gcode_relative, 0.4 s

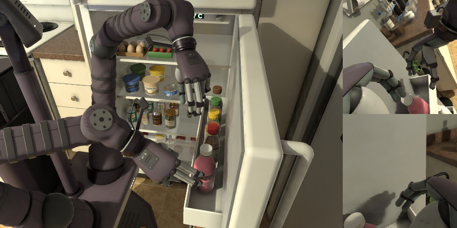R 448 -104 90, 45 50 -74, 74 -67 0, 80, tips 15 -6 140, 24 89 140, 6 89 140, -9 32 70, -22 32 63. L 431 28 185, 4 -6 -100, -50 86 -7, 56, tips 15 -6 139, 23 -78 141, 7 -77 140, -9 -32 70, -22 -32 63. Camera 508 -546 585, -17 79 -59, 98 19 -2

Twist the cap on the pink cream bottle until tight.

T1 G91 G1 X-8.2 Y-15.9 Z15.9 A-1.3 B0.8 C0.0 S80.2
T2 G91 G1 X-1.7 Y2.8 Z2.9 A-0.3 B-0.1 C0.6 S56.3
